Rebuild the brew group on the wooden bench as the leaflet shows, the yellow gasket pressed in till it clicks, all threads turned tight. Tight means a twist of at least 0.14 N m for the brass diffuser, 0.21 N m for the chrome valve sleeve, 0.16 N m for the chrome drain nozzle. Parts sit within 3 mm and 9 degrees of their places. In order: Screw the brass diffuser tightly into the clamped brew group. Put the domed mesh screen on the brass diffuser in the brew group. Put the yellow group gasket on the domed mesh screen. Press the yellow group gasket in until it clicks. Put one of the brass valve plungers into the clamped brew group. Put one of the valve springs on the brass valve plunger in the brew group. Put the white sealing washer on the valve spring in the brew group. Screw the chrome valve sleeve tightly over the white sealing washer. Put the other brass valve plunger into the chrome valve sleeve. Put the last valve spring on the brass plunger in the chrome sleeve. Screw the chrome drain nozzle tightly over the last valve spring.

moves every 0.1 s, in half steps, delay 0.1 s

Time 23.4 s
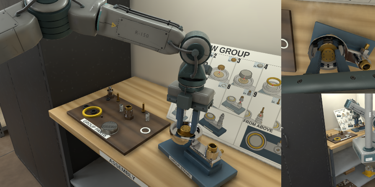C528 R535598383500600500584500445030e449521392

hold
hold
hold
R500496498
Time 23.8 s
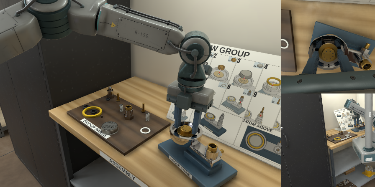C528 R535598383500600500583500445041e449521392

R498478500
R491458504502498499500
R467452516507492498500
R441458528511486499531e443448521
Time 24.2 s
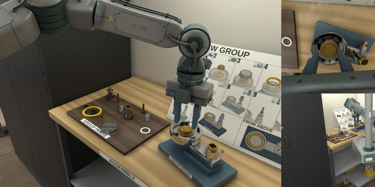C528 R533592383500600501584500446041e448518392

R420480538515482498500e429448527
R409502543517480496500
R404518544517478496500
R404524544517478496500
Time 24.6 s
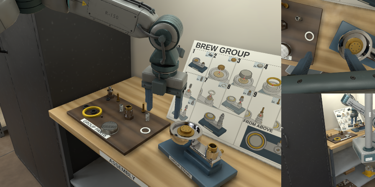C528 R516589391502599513591503458072e434506396

R406528544518480494500e432460508
R406528544516480494500e435464504
R407528542516478494500e440466499
R411528541516480494500e447468497
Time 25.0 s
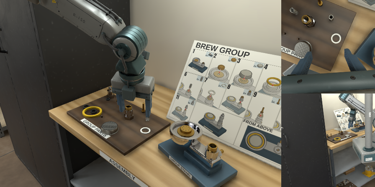C528 R496595401504597525596503473072e419497398

R421528536514482493500e457474497
R434528531512486493500e468484498
R455530522509490496500
R472528512505494497500
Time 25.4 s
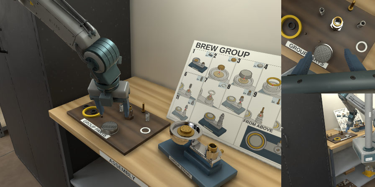C528 R480601408505593535599500485072e409492397

R488518505
R495506503
hold
hold
R500510500502498500500
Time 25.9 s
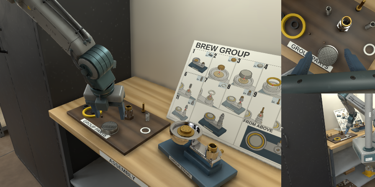C528 R478604409505593537599500487072e409492398

R498520500
R499526498
R499524498500498500500
R496522499
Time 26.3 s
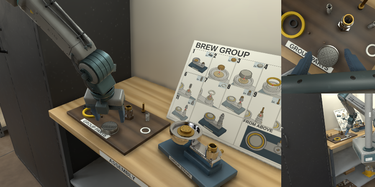C528 R478608409505593537599500488072e410494399

R498520500
R498514500
Re499508506
hold
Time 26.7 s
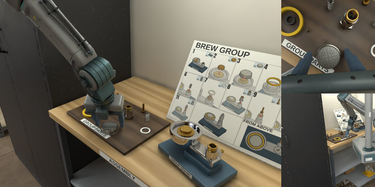C528 R477612409504593537599500488072e412497400

hold
R500500500500500500477
hold
hold
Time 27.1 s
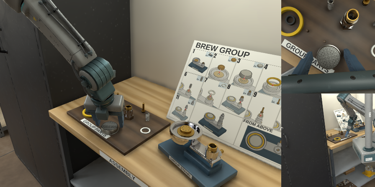C528 R477612409504593537599500488055e412497401

hold
R500500500500500500493
hold
R500498500500500500504
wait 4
R503480497
R510460492500504502500
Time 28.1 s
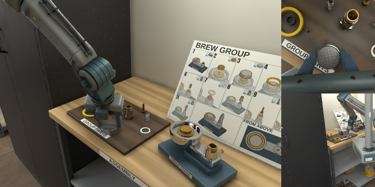C528 R477612409504593537599500488054e411497401

R534448480498518501500
R560450466496532501500e507488487
R579452456496540501500e518498492
R585456451495544503500e526504494
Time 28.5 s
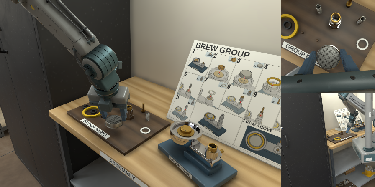C528 R484602405508593535597501476054e412493397

R587458450496546501500e530506495
R587460450498546500500e530510495
R587460450499546498500e534512494
R587462450500546498500e536516497
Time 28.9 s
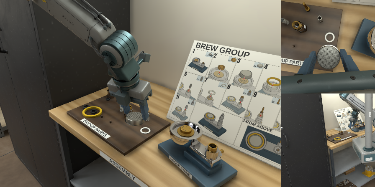C528 R502593395517594529584501446054e418494396

R585466451501546496500
R582474455501544496500
R570488460503536497500
R556502467503528497500
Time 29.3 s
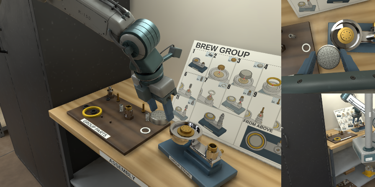C528 R520586385527594521562500421054e426498395

R536520478501520496500
R521528489501512496500
R510522494
hold
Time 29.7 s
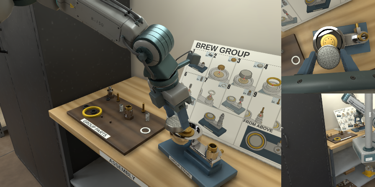C528 R529589380532593518549500413054e432502395

hold
hold
R513502507500502500500e505514505
R526502513500504500500e513524507
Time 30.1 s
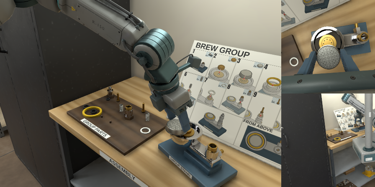C528 R529590379533593518548500412054e433503395

R531502516500506500500
R529500516500506500500
R522500512500504500500
R515502508
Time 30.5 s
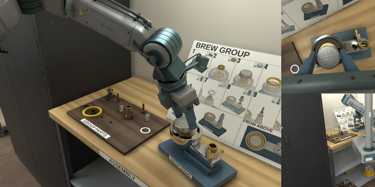C528 R535591382533593517545500411054e436507396

R505506503
R500510500
R500512498
R500514498
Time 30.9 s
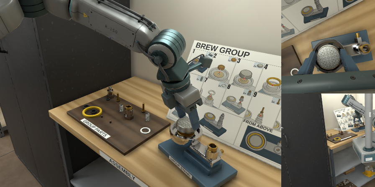C528 R537592383533593517544500410054e437509396

R500514500
R500514500
hold
hold
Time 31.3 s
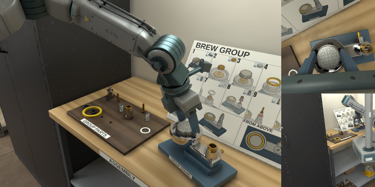C528 R537595383533593517544500410054e438510396

R498500500
hold
R500500500500500500510
hold
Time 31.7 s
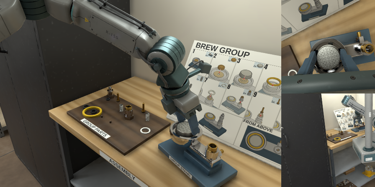C528 R537595383533593517544500410054e438510396

hold
hold
R498496501
R495478503
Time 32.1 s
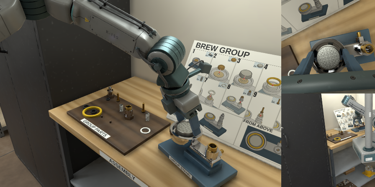C528 R537595383533593517544500410064e438510396

R485460509498498501500e478484505
R458464527493490504500e457480516
R429480544490482506500e438480526
R412498556490478508500
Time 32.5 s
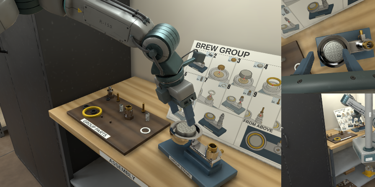C528 R531589387531594515549498413064e433507397

R407512557487478509464
R409520559487478509500
R409520559487476509500e430498525
R407520559489476510500e430502524
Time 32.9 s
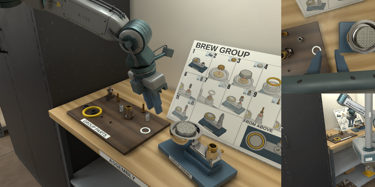C528 R511592400523597511563494422028e418504403

R407520559489476510500e431502520
R407520557491476510500e434502516
R407520559491476510500
R407520557491476512500
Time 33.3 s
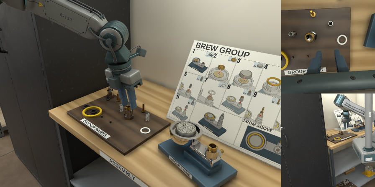C528 R491596412515599508576494435028e403504407

R407520559491476512500
R409520559493476511500
R411520558493476511500e447510507
R419520552493480511500
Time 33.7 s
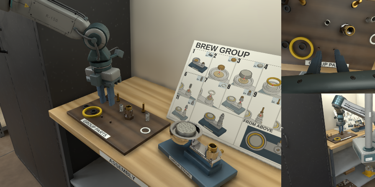C528 R471600424506600503587496450028e390505409

R431524542496482509500
R451526529499488506500
R471526517499492504500
R487518509
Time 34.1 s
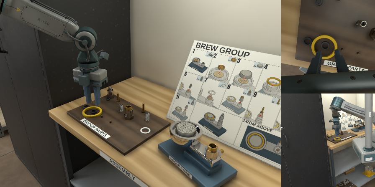C528 R458605432501600501592499460028e382507410

hold
hold
hold
hold
hold
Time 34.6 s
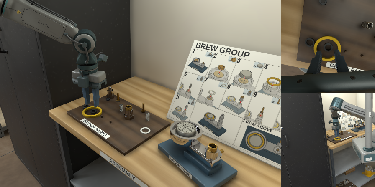C528 R457607433500600500592500461028e382508410

R499504498500516500500
R497512497500534500500
R496516499500546500500e489526510
R498518501500548500500
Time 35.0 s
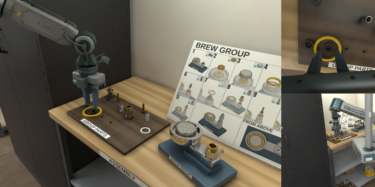C528 R457608433500600500585500447028e382509411

R498518501500542500500
R498520500500532500500
R499522498500518500500
R500520500
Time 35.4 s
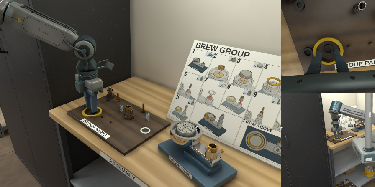C528 R456613433500600500567500426028e380514413

R500512500
hold
hold
R500500500500500500514
R502500500
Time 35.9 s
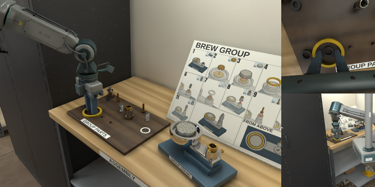C528 R456615433500600500566500425028e381516414

hold
hold
hold
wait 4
R502478499
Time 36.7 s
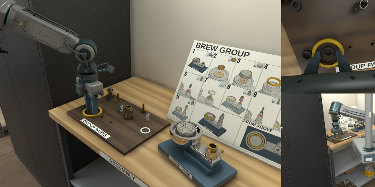C528 R457615433500600500566500425036e381516414

R507456496
R525444482502500499500e509472490
R548446467e523474491
R570456454503500497500
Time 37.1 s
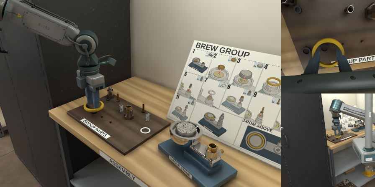C528 R460606431501600501566500425036e381512412

R582468446503500495500
R587474444503500495500
R587478444503500495500
R587478442505500495500e566494490
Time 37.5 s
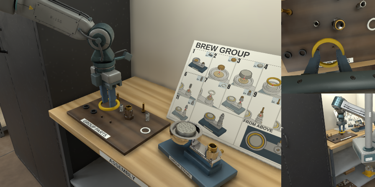C528 R478599420504600503566500425036e392507410

R587478442505500495500
R587478444503500495500
R585478443503500495500
R585478443505500495500
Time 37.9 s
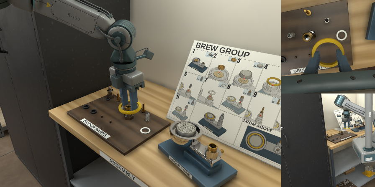C528 R496594408507600507566500425036e407505407

R587478442505500495500e572502475
R587478444504500493500
R587480444504500493500
R584482445505500495500
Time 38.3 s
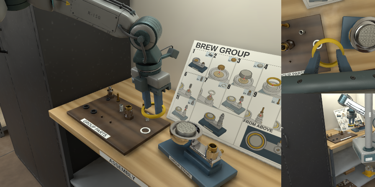C528 R515590396512599510566500425036e423505402

R580486446505500495500
R570496454503500495500e559516472
R554508464
R537522476502500499500
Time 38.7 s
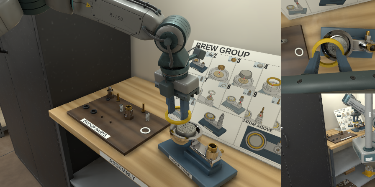C528 R531588385514598513566500425036e437507394

R522528485
R510518492500500498500
R502506499
hold
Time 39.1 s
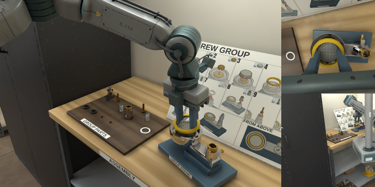C528 R535592382515598514566500425036e443510392

hold
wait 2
R497502497
R493506496
R495508497
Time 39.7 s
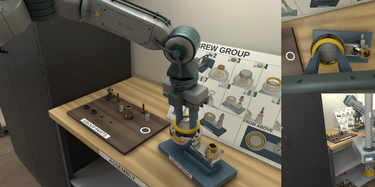C528 R535592382515598514566500425036e443510392

R500508500
R503506503
R505502503
R503502503492500508500
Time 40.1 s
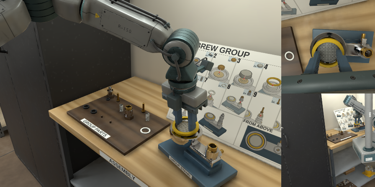C528 R534594382515598514566500425036e443511392

R501504502485500517500
R502508500481502520500
R500506498482502520500
R499504498488500514500
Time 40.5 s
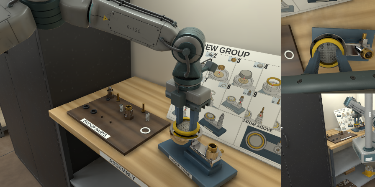C528 R535595382506600505566500425036e447516392

hold
hold
hold
hold
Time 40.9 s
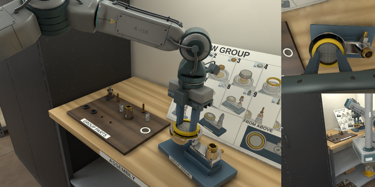C528 R535595382500600500566500425036e449519391

hold
hold
R500500500500500500490
hold
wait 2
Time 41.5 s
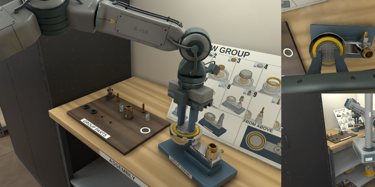C528 R535595382500600500566500425026e449519391

R500498500
R500492500
R502486500
R502488500
R500494500500500500535
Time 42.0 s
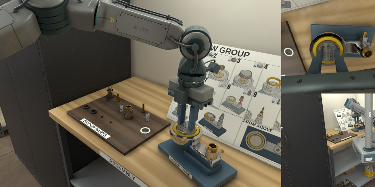C528 R535594382500600500566500425026e449518391

hold
R500502500
R500512500
R500520500e501512504
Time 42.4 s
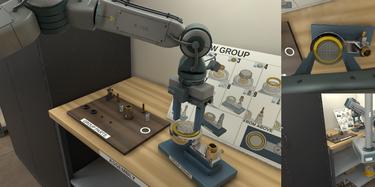C528 R535593382500600500566500425061e449518391

R500520500e500516506
R500518500
R500518498
R500520500
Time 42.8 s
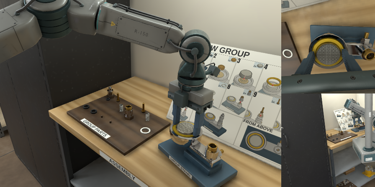C528 R535597382500600500566500425061e449520392

R500528500
R500534500
R500534500
hold
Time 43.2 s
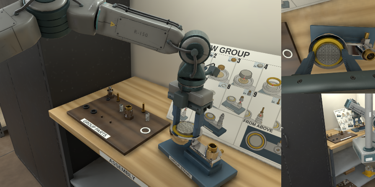C528 R535597382500600501566500425061e450520392

hold
R500516500
R500496500
R497476503500500500500
R493456511502498499500
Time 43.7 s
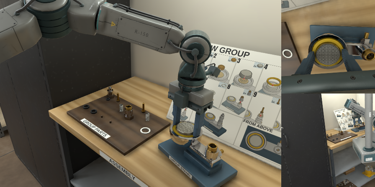C528 R535597382500600500566500425061e449520391

R479456534509490496500
R465468563516480494500e454460519
R454484583521474491500e444462525
R448498590523474489471e443464523
